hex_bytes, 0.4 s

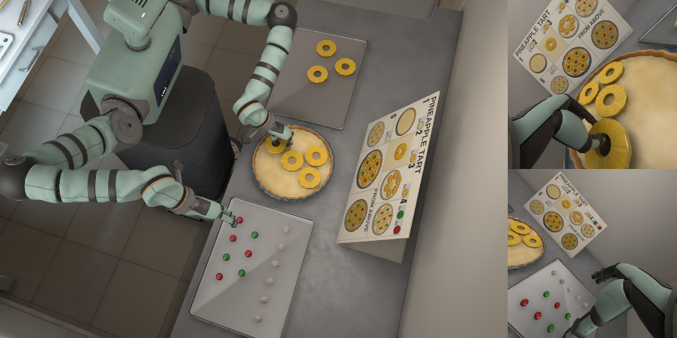R -193 1024 306, 0 100 0, 95 0 -32, 81, tips 13 -10 103, 20 89 104, 5 90 105. L -23 1250 608, 0 100 0, -98 0 18, 8, tips 12 -25 104, 13 -53 105, 6 -38 53. Base. Camera 1293, -9 92 39, 100 9 0

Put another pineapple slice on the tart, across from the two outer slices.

8008008008008008000008008008008008008008008008008087FB87C800800800FFF7F48218117FA7F380C800800800800800800
